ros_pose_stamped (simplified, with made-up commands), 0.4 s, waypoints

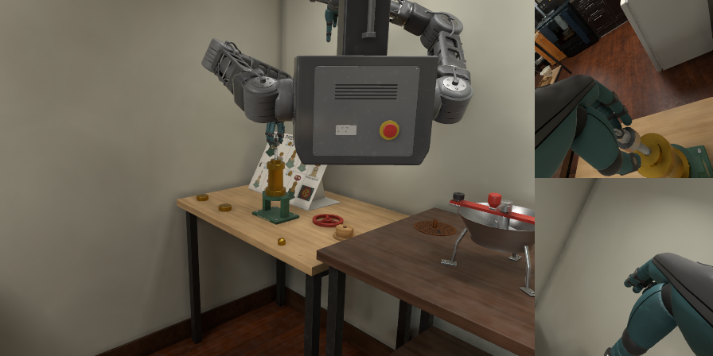R 517 14 694, 52 1 -85, 84 -19 51, 96, tips 15 -12 123, 21 106 124, 4 106 125, -13 107 122. L 456 209 298, 0 -1 -100, 85 -53 1, 37, tips 15 -21 125, 24 -73 126, 6 -73 125, -10 -40 66. Base. Camera -1128 220 564, 97 1 -25, 1 -100 0
right_pose: {position: {x: 0.5173, y: 0.0142, z: 0.6938}, orientation: {x: 0.742, y: 0.614, z: 0.211, w: 0.169}}
right_gripper: {position: 0.0960}
right_thumb: {thumb_x: 0.0150, thumb_y: -0.0121, thumb_z: 0.1231}
right_index: {index_x: 0.0211, index_y: 0.1057, index_z: 0.1242}
right_middle: {middle_x: 0.0039, middle_y: 0.1063, middle_z: 0.1253}
right_ring: {ring_x: -0.0125, ring_y: 0.1067, ring_z: 0.1216}
left_pose: {position: {x: 0.4556, y: 0.2088, z: 0.2984}, orientation: {x: 0.875, y: 0.485, z: 0.001, w: 0.003}}
left_gripper: {position: 0.0373}
left_thumb: {thumb_x: 0.0151, thumb_y: -0.0205, thumb_z: 0.1246}
left_index: {index_x: 0.0240, index_y: -0.0729, index_z: 0.1255}
left_middle: {middle_x: 0.0061, middle_y: -0.0727, middle_z: 0.1252}
left_ring: {ring_x: -0.0098, ring_y: -0.0400, ring_z: 0.0657}
base: {forward: 0.0000, left: 0.0000, turn_left: 0.000}

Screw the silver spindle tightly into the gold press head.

right_pose: {position: {x: 0.5172, y: 0.0144, z: 0.6939}, orientation: {x: 0.742, y: 0.614, z: 0.211, w: 0.169}}
right_thumb: {thumb_x: 0.0149, thumb_y: -0.0120, thumb_z: 0.1231}
right_index: {index_x: 0.0211, index_y: 0.1056, index_z: 0.1243}
right_ring: {ring_x: -0.0126, ring_y: 0.1067, ring_z: 0.1216}
left_pose: {position: {x: 0.4560, y: 0.2101, z: 0.2978}, orientation: {x: 0.602, y: 0.799, z: 0.001, w: 0.002}}
left_gripper: {position: 0.0372}
left_thumb: {thumb_x: 0.0153, thumb_y: -0.0206, thumb_z: 0.1247}
left_ring: {ring_x: -0.0098, ring_y: -0.0402, ring_z: 0.0653}
base: {forward: 0.0001, left: 0.0000, turn_left: 0.000}
